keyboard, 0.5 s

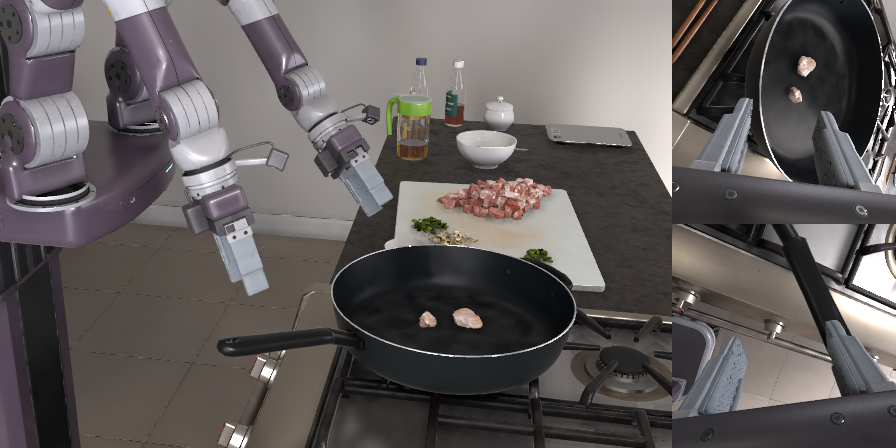R -106 487 994, 32 94 -11, 36 -22 -91, 70. L 75 495 1292, 57 72 -40, 20 -59 -78, 54. Camera 684, 1 38 92, 100 -2 0

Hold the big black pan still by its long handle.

R> d26 f13 s32 k9 q12 j4 L> d51 f14 s74 i27 e30 l12
